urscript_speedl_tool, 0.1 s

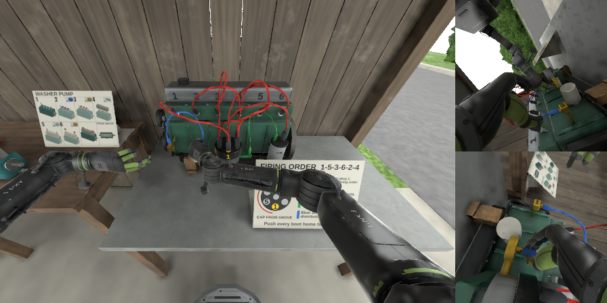R -101 440 519, 23 40 89, -94 -14 31, 5, tips 13 35 124, 23 56 125, 6 54 125, -10 43 56, -22 41 51. L -326 388 421, 56 18 81, -82 1 57, 68, tips 15 -5 124, 24 -88 125, 7 -88 125, -10 -40 66, -22 -39 59. Base. Head 0 41. Camera 677, 0 66 75, 100 0 0

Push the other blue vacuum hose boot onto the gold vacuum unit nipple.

speedl(in_tool([0.013, -0.012, 0.013, 0.00, 0.00, 0.00]), a=5) # right
rq_move(255) # right
set_thumb([0.000, 0.000, 0.000]) # right
set_index([0.000, 0.000, 0.000]) # right
set_middle([0.000, 0.000, 0.000]) # right
set_ring([0.000, 0.000, 0.000]) # right
set_little([0.000, 0.000, 0.000]) # right
speedl(in_tool([0.000, 0.000, 0.000, 0.00, 0.00, 0.00]), a=5) # left
rq_move(74) # left
set_thumb([0.000, 0.000, 0.000]) # left
set_index([0.000, 0.000, 0.000]) # left
set_middle([0.000, 0.000, 0.000]) # left
set_ring([0.000, 0.000, 0.000]) # left
set_little([0.000, 0.000, 0.000]) # left
set_base([0.000, 0.000, 0.00])
set_head([0.00, 0.00])
